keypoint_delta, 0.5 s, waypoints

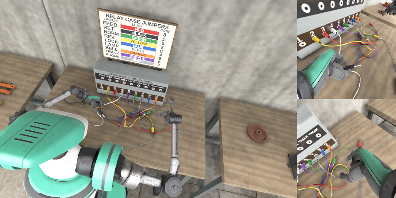R 185 1036 643, -64 68 36, 75 48 45, 27, tips 15 17 124, 15 76 125, 6 44 74, -10 40 66, -21 39 59. L -217 1135 706, 34 74 -58, -70 -21 -69, 2, tips 15 -35 124, 16 -59 125, 7 -45 63, -10 -43 56, -22 -42 51. Base. Camera 2055, 8 80 59, 99 -11 0

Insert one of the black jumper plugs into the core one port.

R500500500496498498503503502t500500500i501500500m500500500r500499499l500500500 L477494499543488512526491512t503482493i503517493m500500501r500501500l500500500 B500500500
